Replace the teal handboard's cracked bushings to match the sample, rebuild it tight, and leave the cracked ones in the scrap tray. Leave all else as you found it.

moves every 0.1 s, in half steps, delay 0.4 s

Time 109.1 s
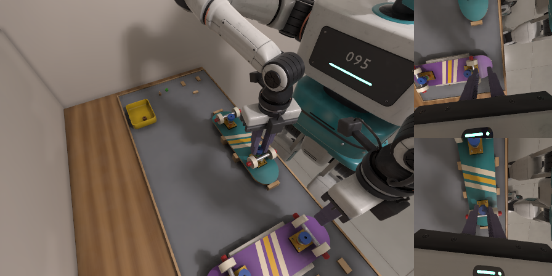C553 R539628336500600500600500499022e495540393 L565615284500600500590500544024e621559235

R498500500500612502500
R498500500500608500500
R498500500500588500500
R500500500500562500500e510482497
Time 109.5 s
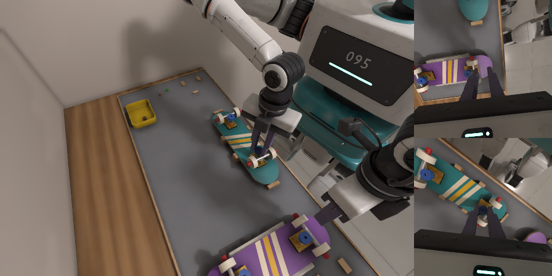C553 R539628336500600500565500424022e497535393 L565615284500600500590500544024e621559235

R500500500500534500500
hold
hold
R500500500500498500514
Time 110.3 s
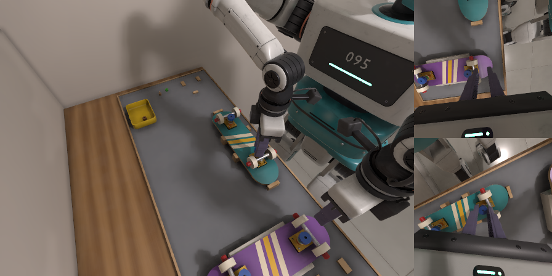C553 R539628336500600500488500401022e499531392 L565615284500600500590500544024e621559235

hold
R500498500500494500500
R500494500500454500500
R500488500500410500500
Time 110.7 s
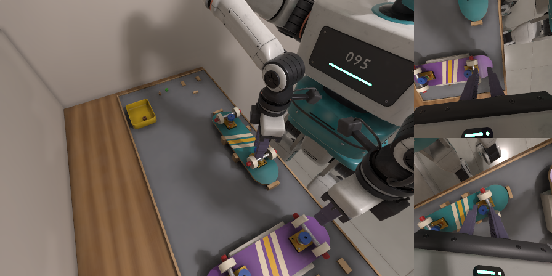C553 R539628336500600500489500401029e499531392 L565615284500600500590500544024e621559235

R500488500500392500500
R500490500500390502500
R500496500500388500500e492516503
R500500500500388500500
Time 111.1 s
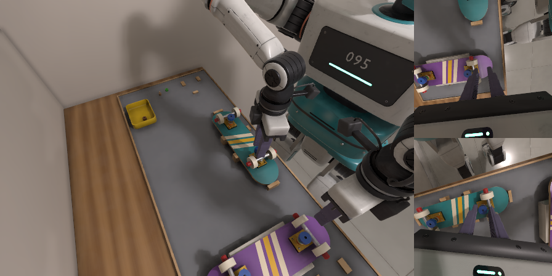C553 R539627336500600500524500403029e498533393 L565615284500600500590500544024e621559235

R500500500500390500500
R500500500500390500500
R500500500500388500500
R500500500500388500500e496514500
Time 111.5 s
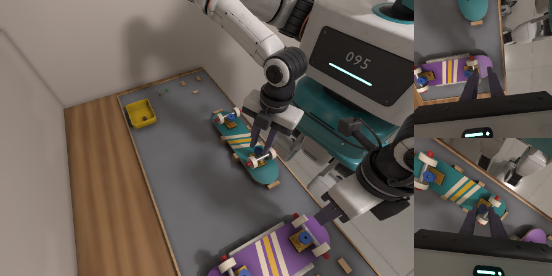C553 R539625336500600500589500455029e496537394 L565615284500600500590500544024e621559235

R500500500500390500500
R500500500500390500500
R500500502502388500500
R500502500502388500500e496512498
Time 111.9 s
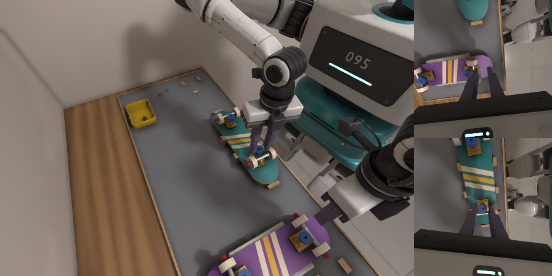C553 R539625336500600500593500538029e494542394 L565615284500600500590500544024e621559235

R500504498500390500500
R500508500500390500500
R500512502500388500500
R500514500500388500500e496518498
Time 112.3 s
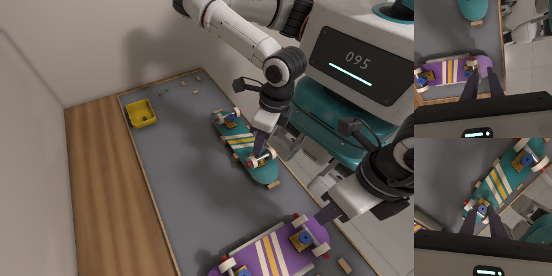C553 R539625336500600500532500595029e493546394 L565615284500600500590500544024e621559235

R500508500500390500500e500508496
R500502500500398502471
R500500500500436502500
R500500500500478500500
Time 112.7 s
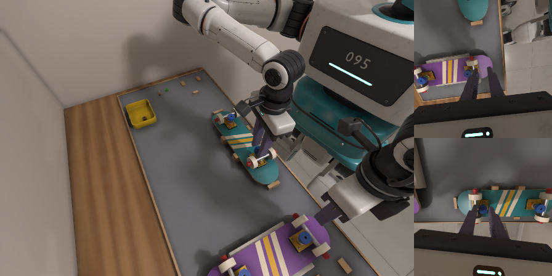C553 R539628336501600500450500587029e492550394 L565615284500600500590500544024e621559235

hold
hold
hold
R500500500500504500500
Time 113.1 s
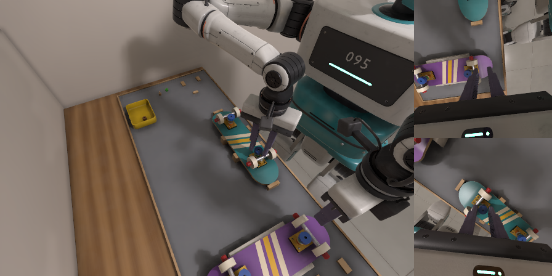C553 R539628336500600500415500552024e492551394 L565615284500600500590500544024e621559235

R500500500500524500500
R500500500500548500500
R500500500500578500500
R500500500500600500500
R500500500500610500500e502482502
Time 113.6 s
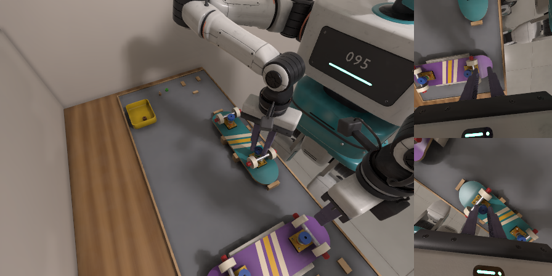C553 R539628336500600500417500555024e492551394 L565615284500600500590500544024e621559235

R500500500500612500500
R500500500498610500500
R500500500498610500500
R500500502498612500500e504484502
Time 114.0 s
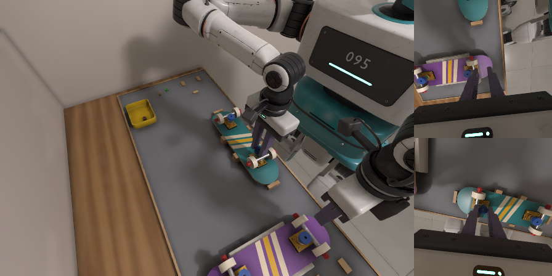C553 R539628336500600500466500594024e492549393 L565615284500600500590500544024e621559235

R500500502498612500500
R500500502498610500500
R500500500500610500500e504484500
R498500500500612500500
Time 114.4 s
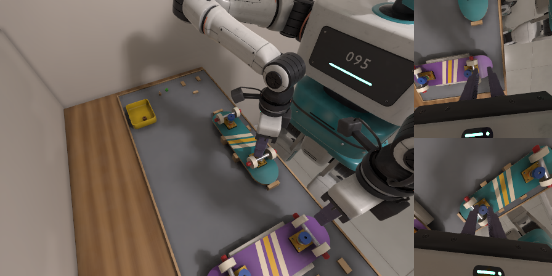C553 R539628336500600500549500587024e493546393 L565615284500600500590500544024e621559235

R500500500500612502500
R500500502500612502500e508478497
R500500500500610500500
R500500500500610500500
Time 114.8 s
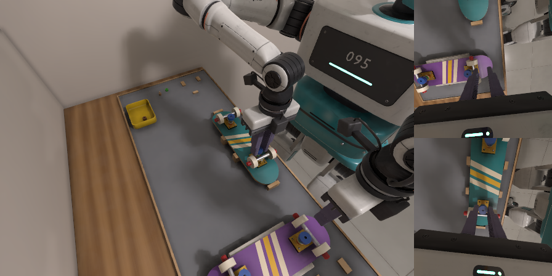C553 R539628336501600500598499521024e494543393 L565615284500600500590500544024e621559235

R500500500500612502500
R500500500500612500500e510476497
R500500500500606500500
R500500500500586500500
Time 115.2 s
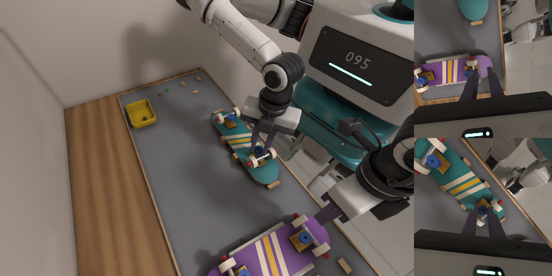C553 R539628336500600500580500440024e495540393 L565615284500600500590500544024e621559235

R500500500500564500514
R500500500500534500505
R500500500500510500500
hold
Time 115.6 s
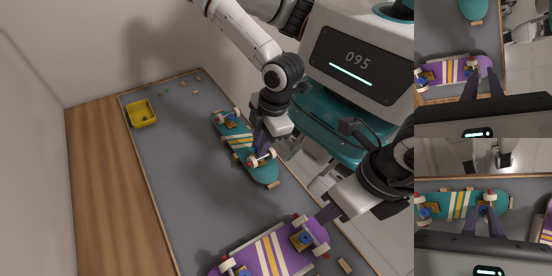C553 R539628336500600500511500401024e497535393 L565615284500600500590500544024e621559235

hold
hold
R500498500500492500500
R500494500500452500500
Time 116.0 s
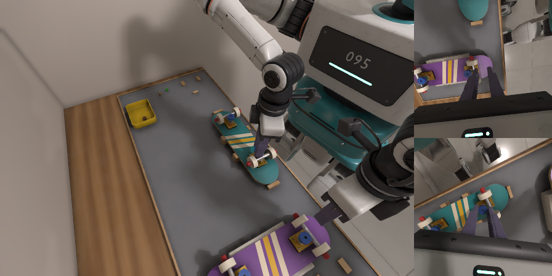C553 R539628336500600500489500401027e497535393 L565615284500600500590500544024e621559235

R500488500500410500500
R500488500500392500500
R500490500500390500500e496510504
R500494500500390500500
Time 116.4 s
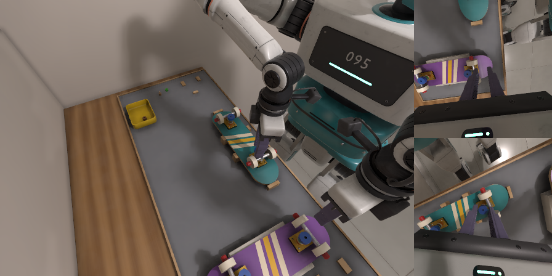C553 R539628336500600500496500400029e497535393 L565615284500600500590500544024e621559235

R500498500500388500500
R500500500500388500500
R500500500500390502500
R500500500500390502500e496514498
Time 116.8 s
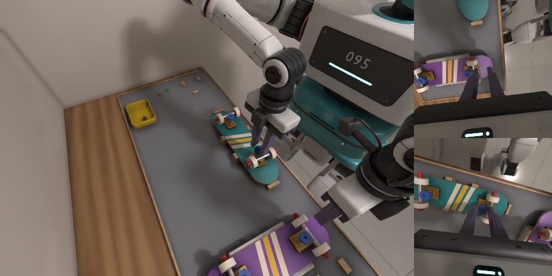C553 R539625336500600500570500429029e495538394 L565615284500600500590500544024e621559235

R500500500502388500500
R500500498502388500500
R500502500500390500500e496514502
R500500500500390500500
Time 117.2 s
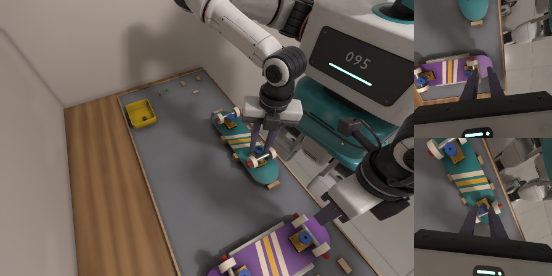C553 R539625336500600500600500506029e494543394 L565615284500600500590500544024e621559235

R502500500500388500500
R500504500502388500500
R500510500502390500500e496516498
R500514500500390500500e498514498
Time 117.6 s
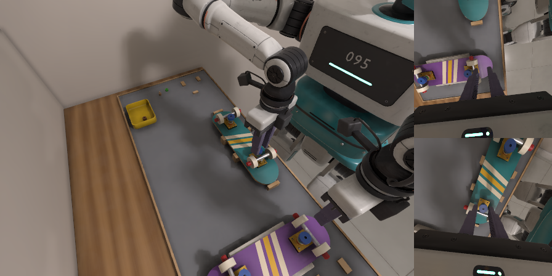C553 R539625336500600500561501579029e493546394 L565615284500600500590500544024e621559235

R500514500500388500500
R500508500502388500500
R500502500500398500471
R502500500500438500500
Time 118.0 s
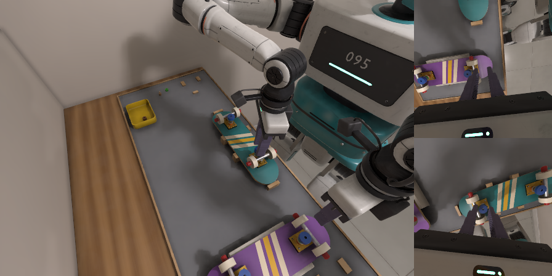C553 R539627336500600500480500598029e492550394 L565615284500600500590500544024e621559235

R500500500500478500500
hold
R500500500
hold
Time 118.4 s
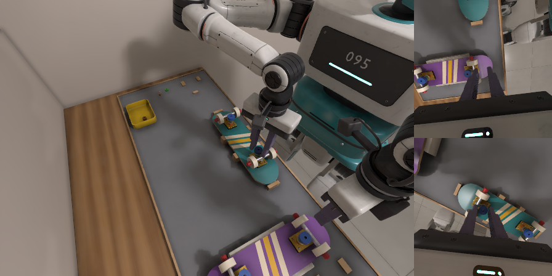C553 R539628336501600500417501556029e491554394 L565615284500600500590500544024e621559235

hold
hold
R500500500500524500500
R500500500500552500500e502488500
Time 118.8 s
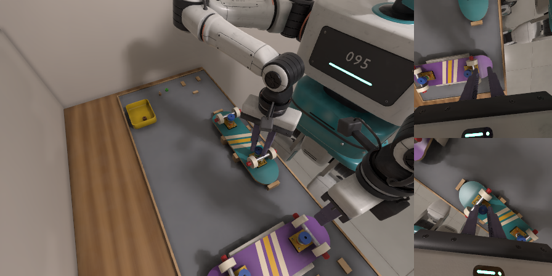C553 R539628336500600500415500552023e491554394 L565615284500600500590500544024e621559235

R500500500500578500500
R500500500500598500500
R500500500500608500500
R500500500500610500500e502486500
R500500500500610500500
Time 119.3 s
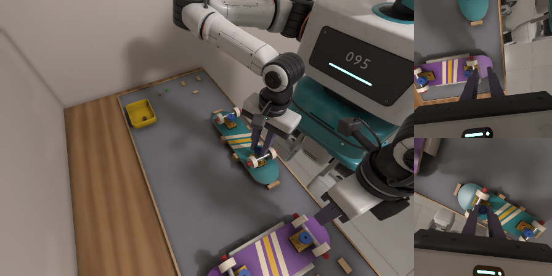C553 R539628336500600500439500579023e491552394 L565615284500600500590500544024e621559235

R500500500500612500500
R500500500500612500500
R500500500500610500500e504484500
R500500500500610500500
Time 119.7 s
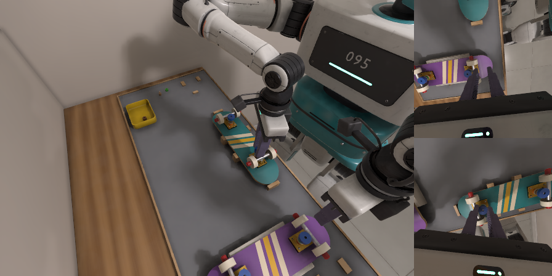C553 R539628336500600500518500598023e492550393 L565615284500600500590500544024e621559235

R500500500500610500500
R500500500500610500500
R500500500500610500500e506480498
R500500500500612502500
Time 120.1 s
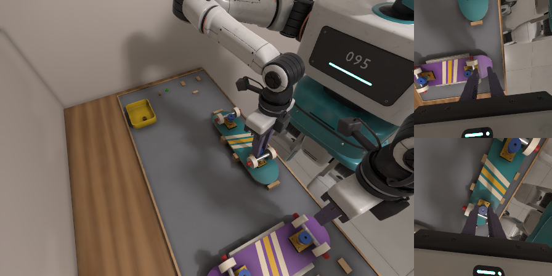C553 R539628336500600500586500551023e493547393 L565615284500600500590500544024e621559235

R500500500500612502500
R500500500500610500500
R500500500500608500500
R500500500500596500500e506480500
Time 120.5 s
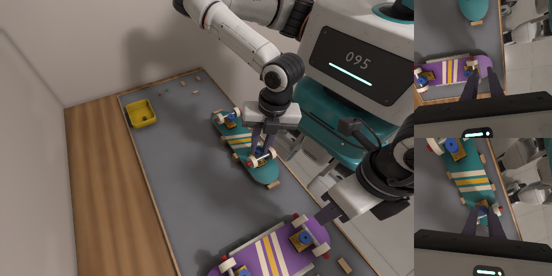C553 R539628336500600500595500469023e494543393 L565615284500600500590500544024e621559235

R500500500500584500500
R500500500500570502500
R500500500500556500500
R500500500500544500500
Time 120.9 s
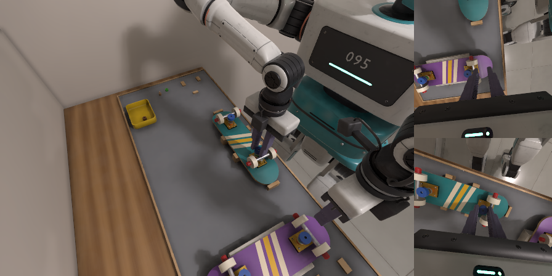C553 R539628336500600500545500411023e495540393 L565615284500600500590500544024e621559235

R500500500500534500500
R500500500500520500500
hold
hold
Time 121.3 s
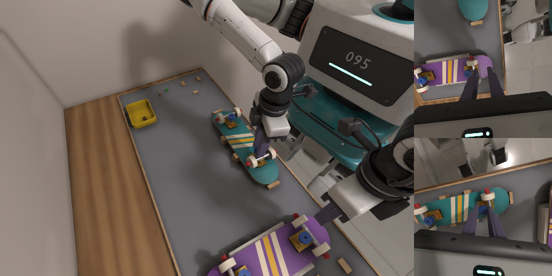C553 R539628336500600500502500400023e496538393 L565615284500600500590500544024e621559235

R500500500500502500515
R500500500500502500506
hold
hold
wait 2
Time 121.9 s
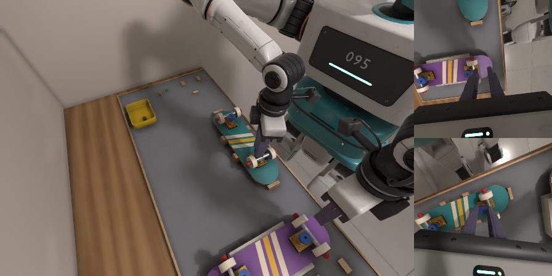C553 R539628336500600500494500400023e496538393 L565615284500600500590500544024e621559235

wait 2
R500498500
R500490500
R500478500
R496470504500496500500
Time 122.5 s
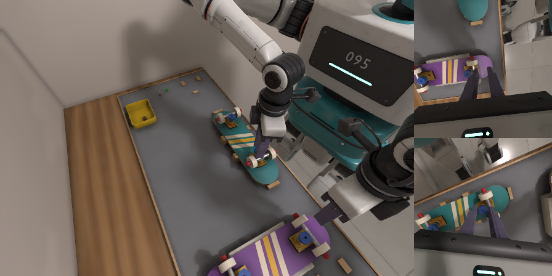C553 R539628336500600500493500400029e496538393 L565615284500600500590500544024e621559235

R487464511500492500500
R468466526500486500500
R451472539500482500500
R445484546500482500500
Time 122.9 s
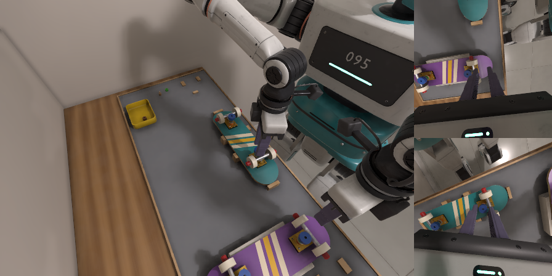C553 R539624336500600500494500400029e496536395 L565615284500600500590500544024e621559235

R449496542500482500500
R466508530502486500500
R483514515502490500500
R492510503
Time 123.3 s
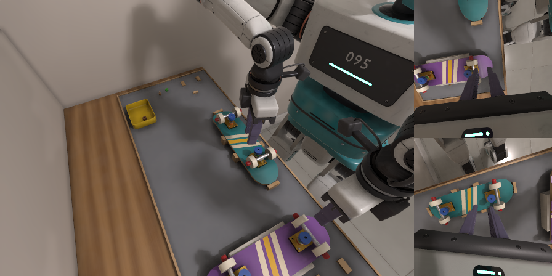C553 R529618344500600499507499400029e494537409 L565615284500600500590500544024e621559235

R498504500
hold
hold
B499500499
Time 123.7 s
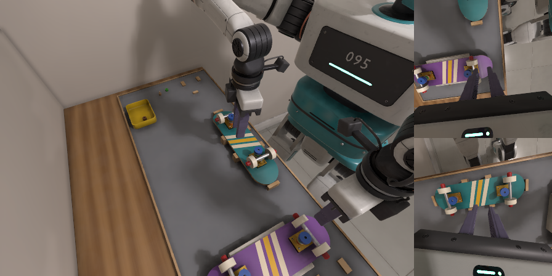C553 R524620348500600500515500401029e493540415 L565615284500600500590500544024e621559235

B499500490
B500500473
L498500502 B501500456
R498500502 B500500446
R500500502 B500500442
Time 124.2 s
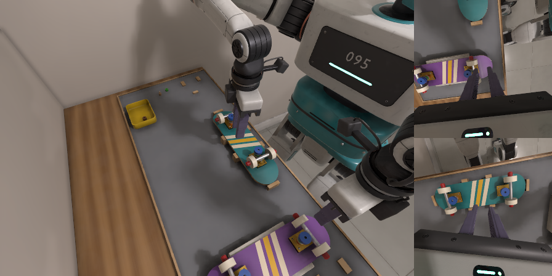C553 R524620349500600500513500401029e494540417 L564615284500600500590500543024e620559235

R502500502 B500500446
B500500456
B500500473
R500500498 B500500490
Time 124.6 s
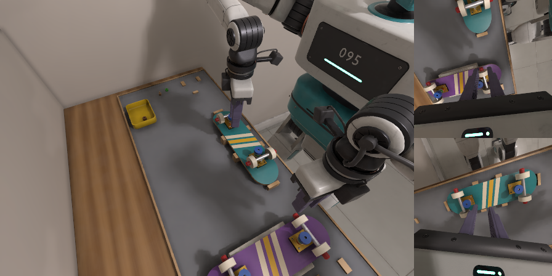C553 R522620363500600500498500400029e502540434 L551615293500600500596500528024e599559236

hold
R500500498 L500500498
hold
hold
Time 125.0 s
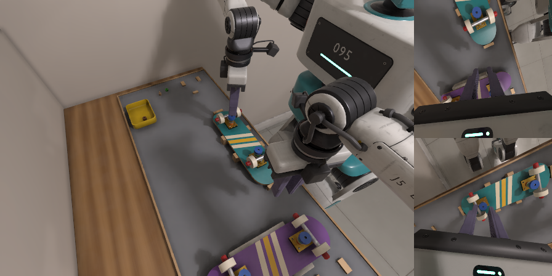C553 R522620371500600500489500401029e509540444 L544615299500600500598500519024e587559237

R500508500
R500518500
R498528502
R498534502
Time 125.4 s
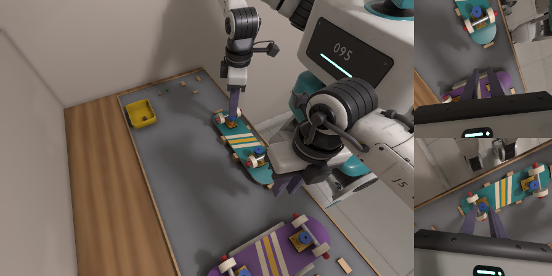C553 R522620371500600500489500401029e509540444 L545615298500600500598500520024e587559237

R500530500
R500518500500502500471
R500508500
hold
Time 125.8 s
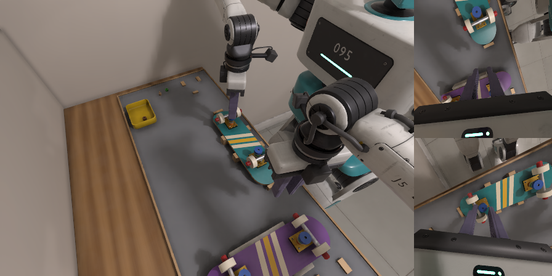C553 R522626371500600500489500401029e508543443 L545615298500600500598500520024e587559237

hold
R500500500500496500500
R500500500500476500500
R500500500500450500500
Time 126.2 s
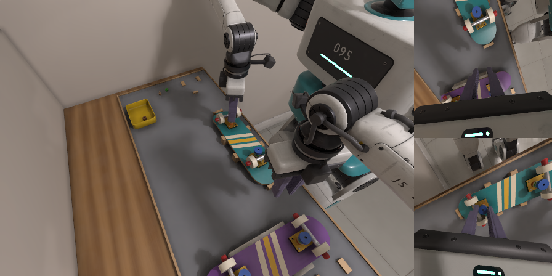C553 R522628371500600500488500401023e507544443 L545615298500600500598500520024e587559237

R500500500500422500500
R500500500500400500500e498508502
R500500500500390500500
R500500500500388500500
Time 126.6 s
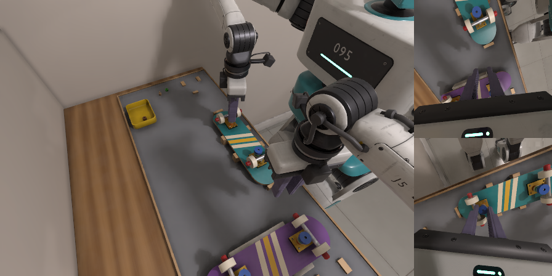C553 R522628371500600500507500400023e507545443 L545615298500600500598500520024e587559237

R500500500500390500500e500504502
R500500500500390500500
R500500500500388500500
R500500500500388500500
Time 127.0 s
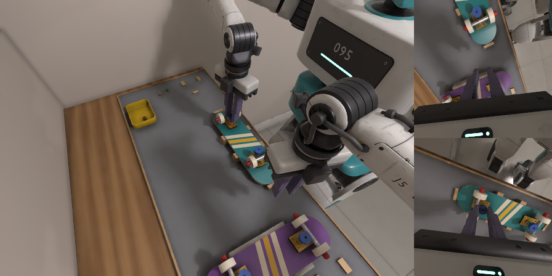C553 R522628371500600500577500437023e506547443 L545615298500600500598500519024e587559237

R500500500500388500500e498508500
R500500500500388500500
R500500500500390500500
R500500500500390500500e500504500
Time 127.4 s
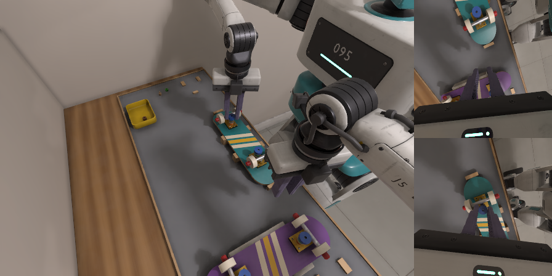C553 R522628371500600500599500517023e506549444 L545615298500600500598500520024e587559237

R500500500500388500500
R500500500500388500500
R500500500500390500500
R500500500500390500500e500502498
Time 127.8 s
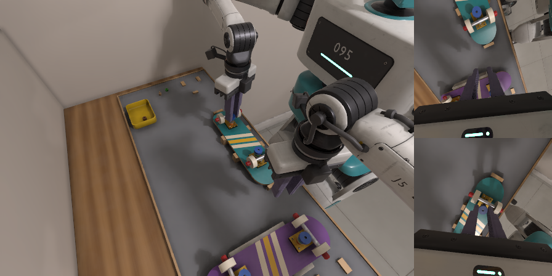C553 R522628371500600500552500585023e506551444 L545615298500600500598500519024e587559237

R500500500500388502500
R500500500500392502500
R500500500502412500500
R500500500502438500514
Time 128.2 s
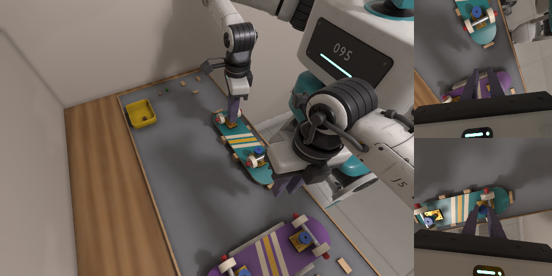C553 R522628371501600500470500595023e505552444 L545615298500600500598500520024e587559237

R500500500500466500506
hold
hold
hold
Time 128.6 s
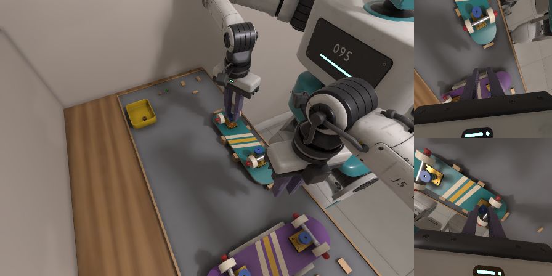C553 R522628371500600500417500556023e505554444 L545615298500600500598500520024e587559237

hold
R500500500500508500500
R500494500500548500500e502484498
R500488500500590500500
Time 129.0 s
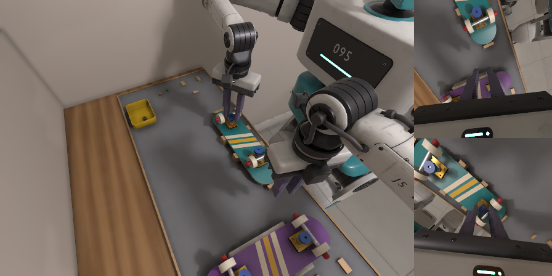C553 R522628371500600500415500552029e505554444 L545615298500600500598500520024e587559237

R500486500500608500500
R500490500500610500500
R500494500500610500500e502486498
R500498500500612500500
